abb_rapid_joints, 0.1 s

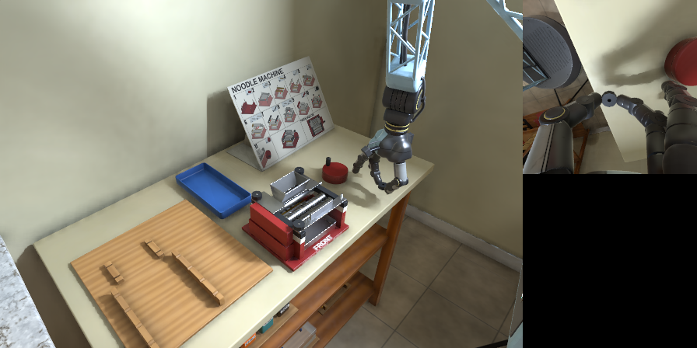R joints 7 48 -30 125 63 24 -59, 491 -282 57, 0 0 -100, 86 -51 1, 23, tips 0 -26 175, 30 95 176, 0 21 176, -30 94 177. Torso joints 647. Base. Camera 275 586 697, 50 -64 -59, -80 -60 -3
MoveAbsJ [7.4,47.7,-30.0,124.6,63.4,24.3,-59.2], vmax, fine, tool0;
g_MoveTo 23.3;
Set_thumb [0.0,-25.6,174.7];
Set_index [30.3,95.2,176.4];
Set_middle [0.0,21.0,176.4];
Set_ring [-30.3,94.0,176.5];
Set_torso [646.8];
Set_base [0.0,0.0,0.0];

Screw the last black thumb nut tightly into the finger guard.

MoveAbsJ [-0.7,45.0,-33.3,126.9,61.0,26.2,-51.2], vmax, fine, tool0;
g_MoveTo 8.6;
Set_thumb [0.0,-19.2,172.8];
Set_index [30.3,95.7,176.2];
Set_middle [0.0,11.5,173.3];
Set_ring [-30.3,94.6,176.5];
Set_base [-0.1,0.0,0.0];
